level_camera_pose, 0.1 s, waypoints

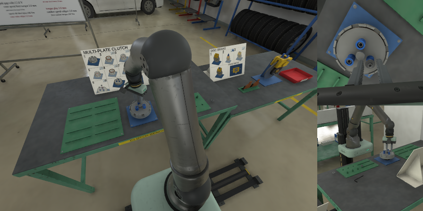R -121 533 509, 0 100 0, -87 0 50, 27. Base. Camera 625, 0 75 66, 100 0 0
R470633377500600500413500550027 B500500500

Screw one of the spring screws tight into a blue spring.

R470633377500600500419500559002 B500501500
